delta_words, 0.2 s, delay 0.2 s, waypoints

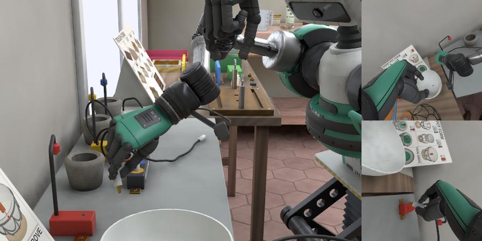R -117 360 818, -47 86 19, -65 -19 -74, 2, tips 16 34 124, 16 57 126, 7 45 63, -11 43 56, -22 42 51. L 76 127 751, 1 100 -1, 99 -1 16, 16, tips 15 -26 125, 15 -68 125, 6 -44 74, -9 -40 66, -21 -39 59. Base. Camera 1343, 0 30 95, 100 1 0

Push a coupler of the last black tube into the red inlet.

R left 40 down 14 away 3 tipaway 13 ccw 8 tipleft 9 close 2t500515495i502486495m500500500r501500500l501499501 L right 0 close 1t500499500i500500500m500500500r500499500l500500500 B500499500
